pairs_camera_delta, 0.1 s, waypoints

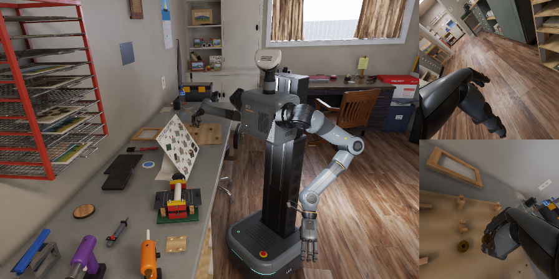R -104 -112 2101, 4 91 41, -72 -26 64, 17, tips 16 29 123, 25 63 125, 6 61 125, -13 41 58. L 422 485 1169, 4 91 41, 18 -41 89, 96, tips 17 13 122, 29 -106 123, 6 -107 125, -18 -107 121. Base. Camera 1568, -4 -91 -41

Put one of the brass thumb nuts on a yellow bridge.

R: position x=+0 y=-1 z=+0 rotation rx=+0.0 ry=-0.1 rz=+0.1 grip=-14 thumb thumb_x=+2 thumb_y=+22 thumb_z=-7 index index_x=-1 index_y=-12 index_z=-4 middle middle_x=+0 middle_y=-11 middle_z=-5 ring ring_x=+0 ring_y=+0 ring_z=+0 | L: position x=+0 y=+0 z=+0 | base forward=+0 left=+0 turn_left=+0.0
